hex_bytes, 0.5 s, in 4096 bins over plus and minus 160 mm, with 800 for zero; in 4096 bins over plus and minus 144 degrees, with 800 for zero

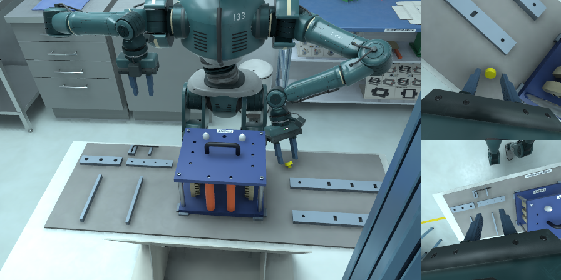R -228 623 923, 0 100 0, 100 0 -10, 37. L 223 861 855, 18 88 -43, -92 0 -40, 44. Base. Camera 901, -3 67 74, 100 4 0

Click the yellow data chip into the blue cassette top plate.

800800800800800800AAB7CE7EA8857E882580498E800800800
